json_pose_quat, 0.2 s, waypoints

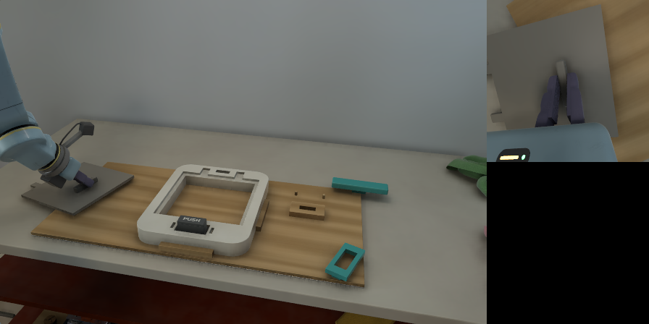R 530 83 35, 57 -26 -78, -33 -94 7, 11. Base. Camera -192 -414 507, 87 18 -46, 20 -98 1
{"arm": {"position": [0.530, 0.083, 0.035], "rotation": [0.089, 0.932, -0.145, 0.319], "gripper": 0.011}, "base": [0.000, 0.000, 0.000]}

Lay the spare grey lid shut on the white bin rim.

{"arm": {"position": [0.530, 0.083, 0.052], "rotation": [0.089, 0.932, -0.142, 0.322], "gripper": 0.000}, "base": [0.000, -0.001, 0.000]}
